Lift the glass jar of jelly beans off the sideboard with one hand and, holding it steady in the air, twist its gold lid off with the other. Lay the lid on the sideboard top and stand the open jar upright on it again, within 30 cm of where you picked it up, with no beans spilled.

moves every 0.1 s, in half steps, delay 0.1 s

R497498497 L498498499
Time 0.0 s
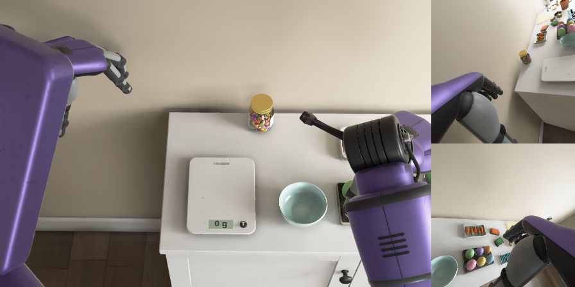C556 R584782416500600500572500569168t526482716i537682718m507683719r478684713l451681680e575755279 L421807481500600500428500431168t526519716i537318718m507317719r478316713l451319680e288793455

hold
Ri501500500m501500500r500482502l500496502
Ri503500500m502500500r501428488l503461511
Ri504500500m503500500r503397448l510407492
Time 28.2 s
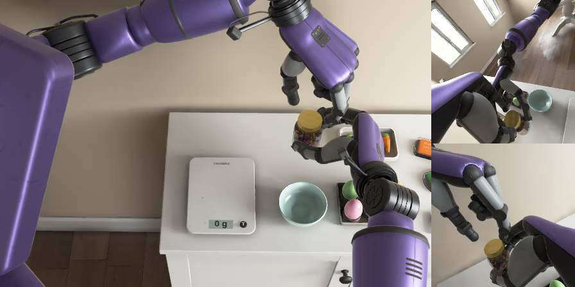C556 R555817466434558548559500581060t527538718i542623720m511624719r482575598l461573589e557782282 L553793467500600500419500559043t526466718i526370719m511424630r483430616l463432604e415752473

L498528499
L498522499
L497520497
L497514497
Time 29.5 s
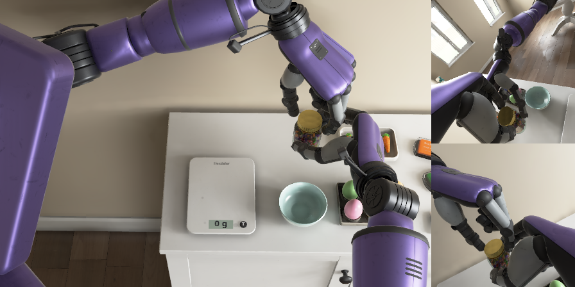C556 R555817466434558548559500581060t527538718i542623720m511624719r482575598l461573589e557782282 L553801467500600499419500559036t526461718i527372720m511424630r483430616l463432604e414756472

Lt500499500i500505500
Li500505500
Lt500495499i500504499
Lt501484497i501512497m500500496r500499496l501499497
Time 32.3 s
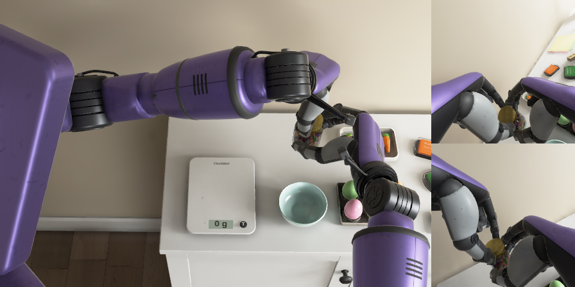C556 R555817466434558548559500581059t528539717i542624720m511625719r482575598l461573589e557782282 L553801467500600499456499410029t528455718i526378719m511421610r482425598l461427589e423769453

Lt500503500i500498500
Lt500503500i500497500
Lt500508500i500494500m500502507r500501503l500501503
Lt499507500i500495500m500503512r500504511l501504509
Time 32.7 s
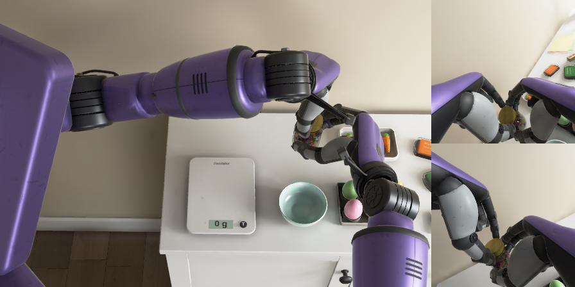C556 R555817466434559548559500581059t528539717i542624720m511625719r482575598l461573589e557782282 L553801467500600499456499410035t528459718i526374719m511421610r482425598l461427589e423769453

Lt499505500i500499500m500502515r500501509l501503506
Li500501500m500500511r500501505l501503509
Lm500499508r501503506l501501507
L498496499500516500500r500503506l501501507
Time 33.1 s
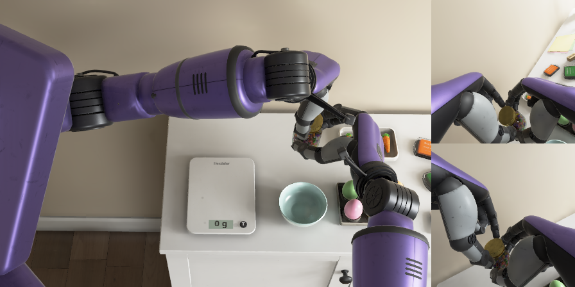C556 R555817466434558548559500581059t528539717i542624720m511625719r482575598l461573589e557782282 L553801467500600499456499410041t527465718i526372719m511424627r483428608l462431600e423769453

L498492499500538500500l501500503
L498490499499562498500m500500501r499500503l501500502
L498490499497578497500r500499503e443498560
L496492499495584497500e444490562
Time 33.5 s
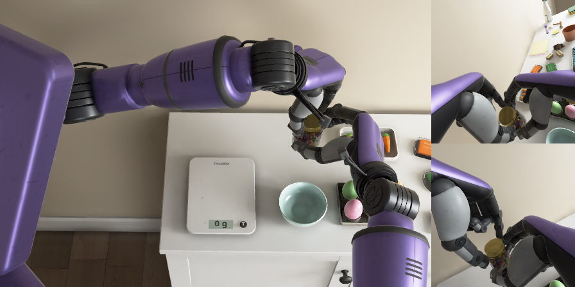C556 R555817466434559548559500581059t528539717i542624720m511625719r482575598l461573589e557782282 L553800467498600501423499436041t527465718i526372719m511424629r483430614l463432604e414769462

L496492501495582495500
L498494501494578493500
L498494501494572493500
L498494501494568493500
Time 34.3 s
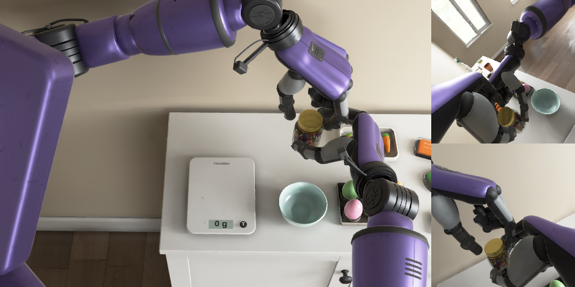C556 R555817466435559548559500581059t528539717i542624720m511625719r482575598l461573589e557782282 L553801467498600502408497539041t527465718i526372719m511424629r483430615l463432604e407756477

L498498499495538495500
hold
L498498499498500499500
hold
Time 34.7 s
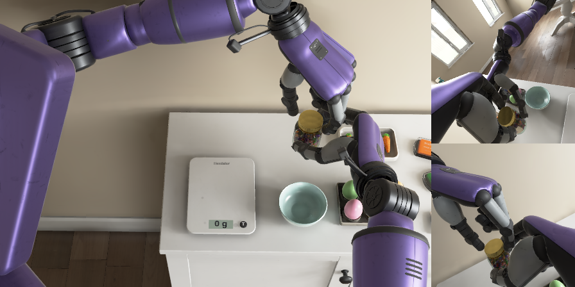C556 R555817466434558548559500581059t527539718i542624720m511625719r482575598l461573589e557782282 L553801467500600499420501560041t527465718i526372719m511424629r483430615l463432604e412750477

hold
Lt500491500i500507500
Li500511500
Lt500491500i500511500
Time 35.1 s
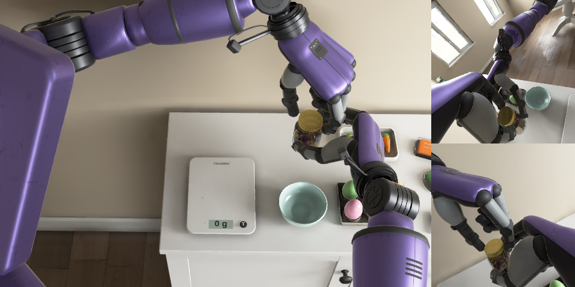C556 R555817466434558548559500581059t527538718i542624720m511625719r482575598l461573589e557782282 L553801467500600499419501559032t527459718i526377719m511424629r483430615l463432604e412750477

Lt500497500i500499500
Lt500488498i501506498m500500498r500500498l501500498
Lt501479495i502516496m500501494r500500495l501499495
Lt502474493i503524494r500500495
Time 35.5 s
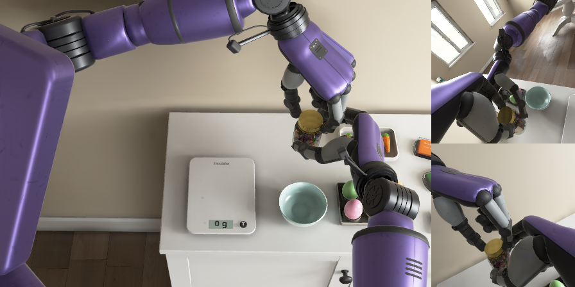C556 R555817466434558548559500581059t527538718i542624720m511625719r482575598l461573589e557782282 L553801467500600499419501559029t526456718i527378719m511424628r483430614l463431603e412750477

Lm500500494r500500495l501499496
L498496499500488500500t502476494i503525494m500500494r500500495l501499496
L498496499500466500500m500500494r500499495l501499496
L497496497502450499500m500500495r499499495l501499496
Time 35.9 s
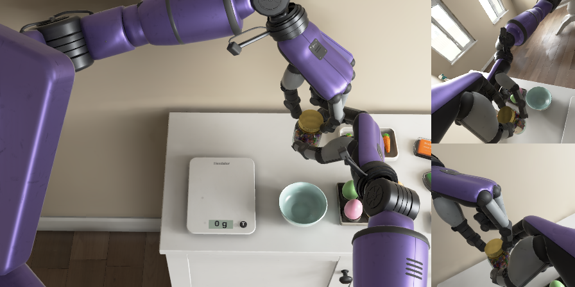C556 R555817466434558548559500581059t527539718i542624720m511625719r482575598l461573589e557782282 L553801467500600499415500553027t526454717i527378719m512424620r483430608l463430597e411751477

L498496499502440499500m500500495r499499495l500499496e481530497
L498496499500436500500m500500495r499499495l500499496
L498496499500436500500m500499495r500499495l500499496
L498496499502438501500
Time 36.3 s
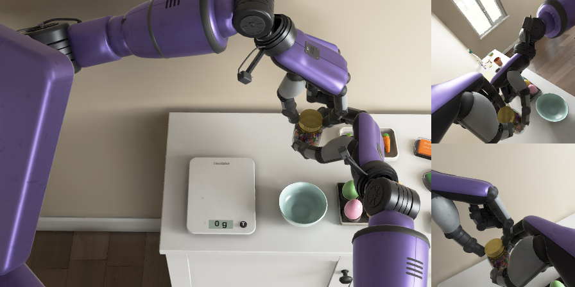C556 R555817466434558547559501581059t527539718i542624720m511625719r482575598l461573589e557782282 L553801467500600498400500509027t526454717i527378719m512424613r483429602l462428592e403757479

L499496496502438501500m500498498r500498498l500499497
L499496496503432503500m500498498r499497498
L499498496503428505500
L499498496503422505500
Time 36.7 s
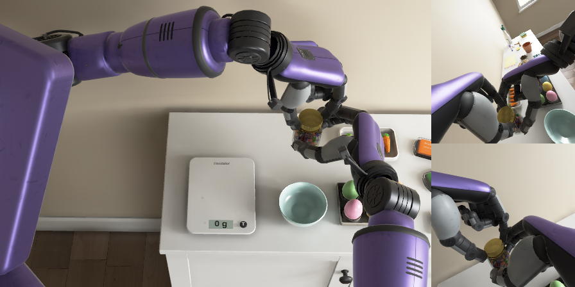C556 R555817466434558547559501581059t528538718i542624720m511624719r482575598l461573589e557782282 L553801467502600497409500458028t526454717i527378719m512422610r483426598l462427589e403762476

L501496496504418507500
R499496496m499488497 L501496496506428509500
L501496496506442509500
L499496496504466509500
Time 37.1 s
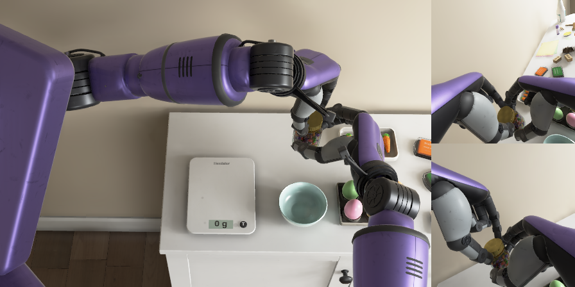C556 R555817466434559547559501581059t528538718i542624720m510624719r482575598l461573589e558782282 L553801467503600497451499413028t526454717i527378719m512421609r482426598l461427589e418764462

L498496499504488507500
hold
hold
Lt502479495i502521495r500499499
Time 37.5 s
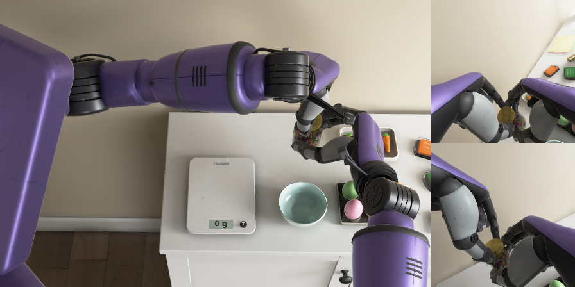C556 R555817466434559547559501581059t528538718i542624720m510624719r482575598l461573589e557782282 L553801467500600499456499410028t526454717i527378719m512421609r482426598l461427589e422763459

Lt501491498i501509498r500499500
Lt500501500i500499500r500501500l500500501
Lt500502500i501498500r500501500l500500501
Lt500503500i500497500l501500500
Lt500503500i500496500l501500500
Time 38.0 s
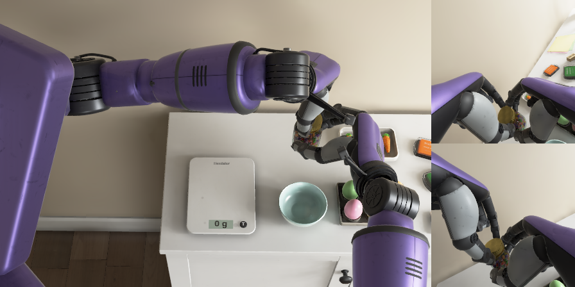C556 R555817466435559547559500581059t528538718i542624720m510624719r482575598l461573589e557782282 L553801467500600499456499410032t527457718i527376719m512421609r483426598l461427589e422763459

Lt499508500i499494500m500502507r500502506l501503504
Li500497500m500501510l501502505
Lm500501510r500504508l501503510
Lm499500511r500501510
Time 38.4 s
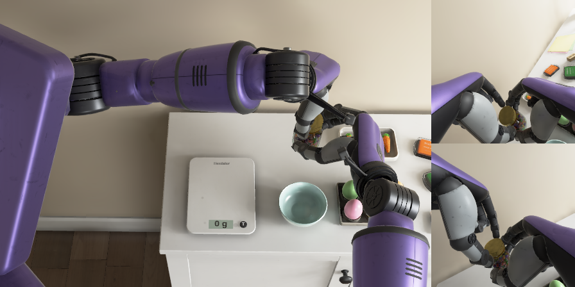C556 R555817466434559548559500581059t527539718i542624720m510624719r482575598l461573589e557782282 L553801467500600499456499410041t526464718i526371719m512423617r483429604l462430593e422763459

L497496497500502500500m499501510l501501504
L498494499500518500500m499501508r500499506l501500503e491492515
L498492499500540500500m500500504r500500504l501500503
L496490501499562498500
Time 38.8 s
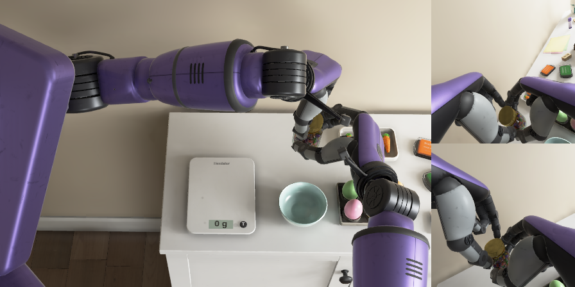C556 R555817466434558548559500581059t527539718i542624720m510625719r482575598l461573589e557782282 L553801467499600500448499415041t526465718i527371719m511424629r483430613l462431600e421762461

L498490501497580497500l501500503
L496492501495584497500m500500501l501501502e442490556
L496492501495580495500e453486548
Ri498486497 L496492501494574493500e465488534
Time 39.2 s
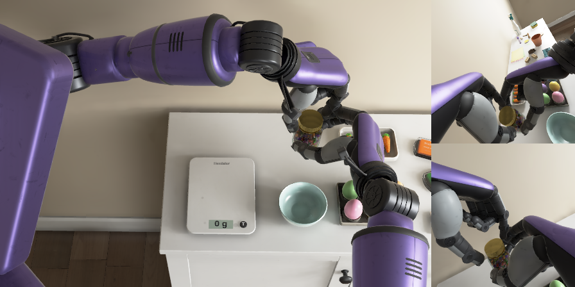C556 R555817466435559548559500581059t527539718i542624720m510625719r482575598l461573589e557782282 L553800467497600501409498458042t526465718i527371719m511424630r483430615l463432604e409761472

L496494501494568493500e481488522
L496496501494564493500
L498498501494564493500e505464517
L498498499495562495500e516436523
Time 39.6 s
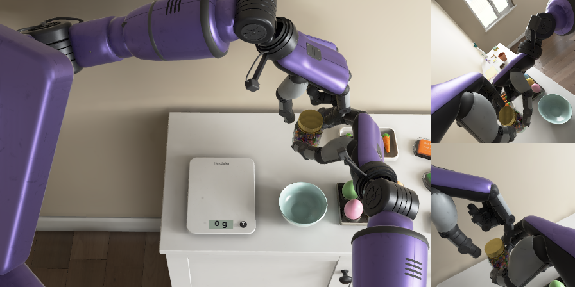C556 R555817466435559548559500581059t527539718i542624720m510624719r482575598l461573589e557782282 L553800467498600501401498511041t526465718i527371719m511424630r483430615l463432604e404756479

L498496501495560495500e530432513
L497498503495554495500
L497500503495544497500e550468477
L498500501496522499500
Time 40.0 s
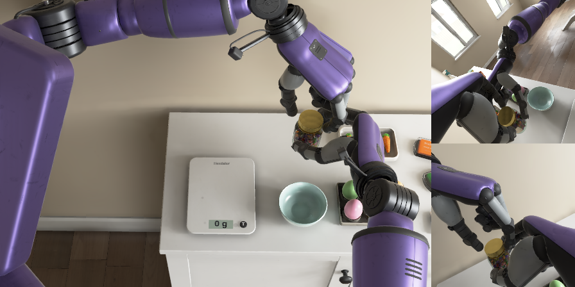C556 R555817466435559548559500581059t527539718i542624720m510624719r482575598l461573589e557782282 L553801467499600500416499555041t526465718i527371719m511424630r483430615l463432604e408744483

hold
hold
hold
Lt500491500i499504500
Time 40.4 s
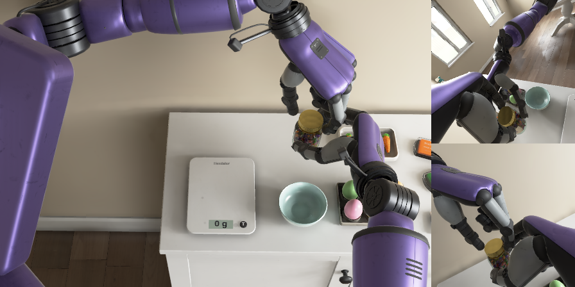C556 R555817466434558548559500581059t527539718i541624720m510624719r482575598l461573589e557782282 L553801467499600499419500559041t526465718i527371719m511424630r483430615l463432604e410741482

Li499510500
Lt500491500i499510500
Lt500498500i500505500
Lt501490499i501505499m500500498r500499498l500500499
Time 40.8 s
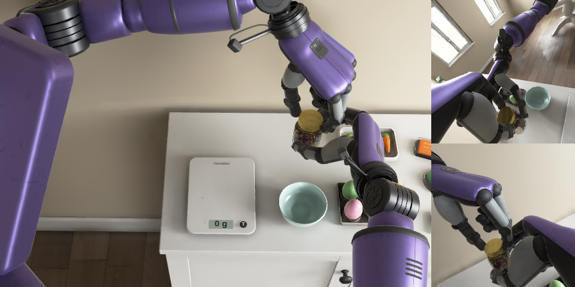C556 R555817466434558548559500581059t527539718i542624720m510624719r482575598l461573589e557782282 L553801467499600499419500559031t526457718i526377719m511424630r483430615l463432604e410741482

Lt502480496i502514497m500500494r500500495l500499496
Lt502472493i503523494l501499495
Lt502475493m500500494r500500495l502499496
L497496497501492498500t502474494i503525494m500500494r499500495l501499496
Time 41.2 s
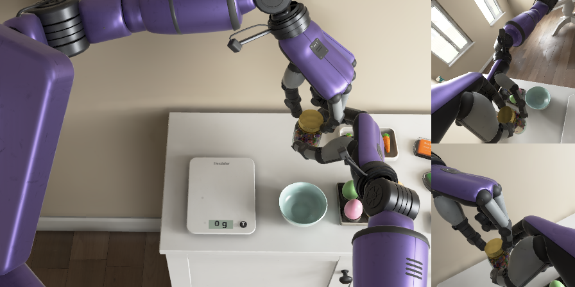C556 R555817466434558548559500581059t527539718i542624720m510624719r482575598l461573589e557782282 L553801467499600499419500559027t526454717i527377719m511424624r483430611l463431600e410741482

L497496497502470499500r499499495l501499496
L497496497500450500500i503525494m500500495r500499495l500499496
L498494499499442498500m500500495r500499495l500499496e481522505
L498496499499442498500
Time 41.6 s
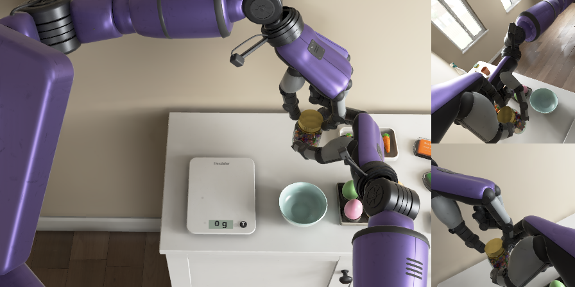C556 R555817466434558548559500581059t527539718i542624720m510625720r482575598l461573589e557782282 L553801467499600499406499535027t526454718i527377719m511424618r483429605l463429595e405743485

L498496499502442499500m500499495r499499495l500499496
L499496496502442499500
L499496496502440501500m500499496r499498497l500499497
L499496496502440501500t503474493m500498497r500497498l500498498
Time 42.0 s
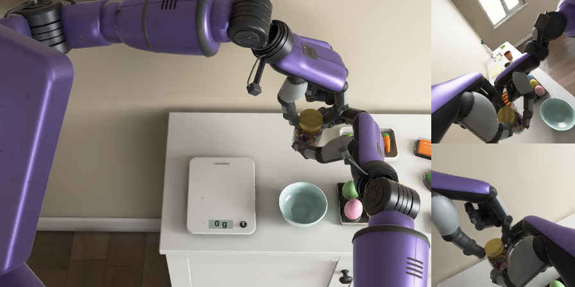C556 R555817466434558547559501581059t527539718i542624720m510625719r482575598l461573589e557782282 L553801467501600498401501489027t526454718i527378719m511423612r483429600l462428591e399747487

L499498498503438503500
L499498496503432503500
L499496496503428505500r499498499e577498447
Rt501524495i498485496 L501496496504432507500
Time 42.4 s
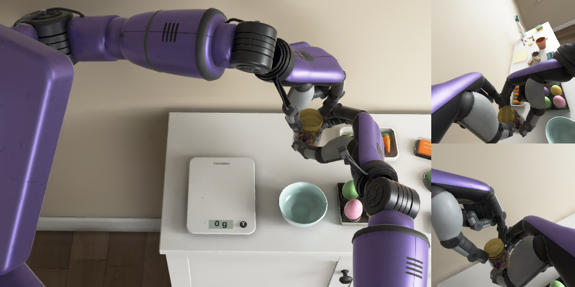C556 R555817466434559547559501581059t527539718i542624720m510625719r482575598l461573589e558782282 L553801467503600497419500441028t526454718i527378719m511421609r483426598l461426589e404750482

L501494498504442507500
Rt501527495m500485496 L499492496504466507500
L498488499
hold
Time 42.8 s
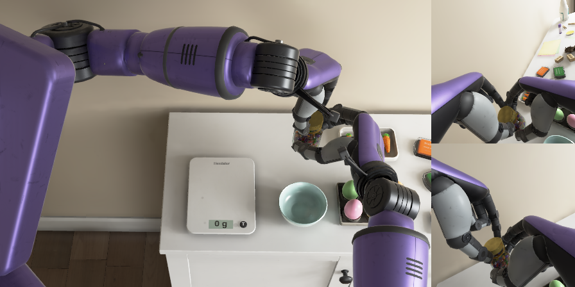C556 R555817466434559548559501581059t527538718i541623719m510624719r482575598l461573589e557782282 L553799467501600498445499417028t527454718i527378719m511421609r482425598l461426589e416750473

hold
hold
hold
hold
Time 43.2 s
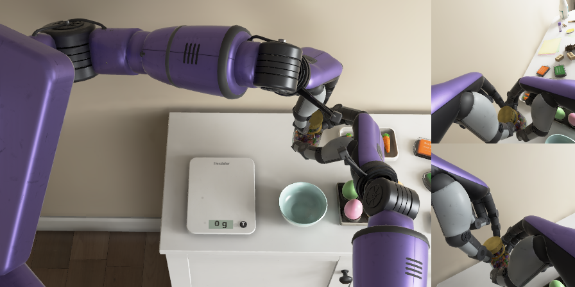C556 R555817466434559548559501581059t527538718i541623719m510624719r482575598l461573589e557782282 L553799467500600499444499417028t527454718i527378719m511421609r482425598l461426589e417749473

hold
L499488498
L499476498
L497458497e516476498
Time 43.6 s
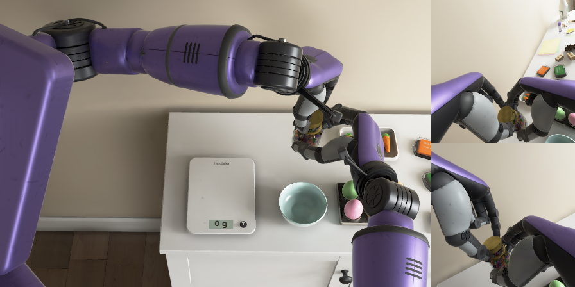C556 R555817466434559548559500581059t526538718i541623719m510624719r482575598l461573589e557782282 L553798467500600499444499417028t527454718i527377719m511421609r482425598l461426589e417749473

L493448498e516470500
L473448509500496500500e503476510
R496496499 L449462519501492502500
R487498505500504500500 L429502529501490502500
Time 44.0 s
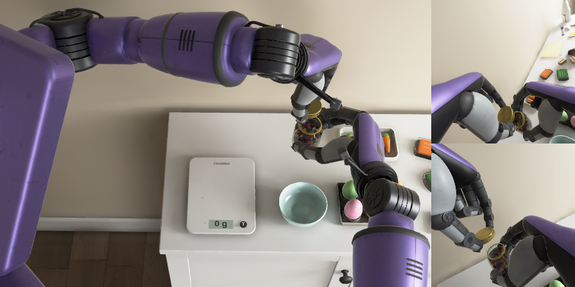C556 R555817466434558548559500581059t526538718i541623719m510624719r482575598l461573589e557782282 L550788468501600500446500416028t527454718i527377719m511421609r482425598l461426589e417744476

R475498515501510498500 L420540533499488502500
R459504523501518496500 L418564534499488502500
R448504530501522498500e474522527 L418564536499488504500e443538519
R453500527501518498500e475518529 L418562534500488506500e444532517
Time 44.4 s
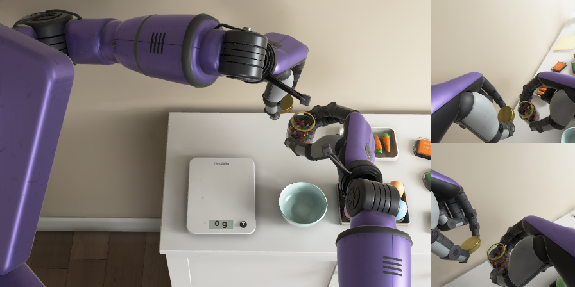C556 R550818470440559554566500575059t526538718i541623719m510624719r482575598l461573589e555784282 L534796476502600500453501412028t527454718i527377719m511421609r482425598l461426589e404751482

R467498517501512498500e479514530 L416562536500488506500e444532515
R476498510502508499500t502529494i499485498 L416564534499488504500e443534511
R476502510500504500500 L418566534499486504500e442534509
R476504510500504500500 L427574529499488504500e451534502
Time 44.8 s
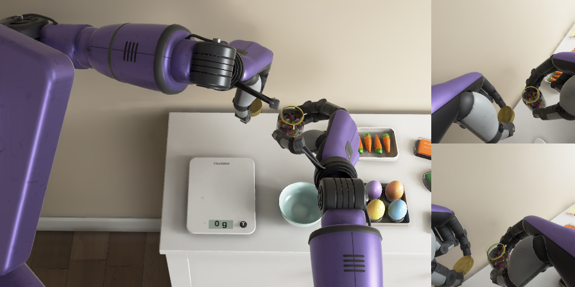C556 R545819474446559560573499568059t526538718i541622720m510624719r482575598l461573589e549790284 L516809483502600501461501408028t527454718i527377719m511421609r482425598l461426589e388759487

R480504509502506499500 L440588524499490504500e460536496
R483510506502506499500t502530493i498484496m500485495 L462600514e476538486
R485514506502506499500 L481604507501498504500e492538479
R487516505502504499500 L494588500e505532478
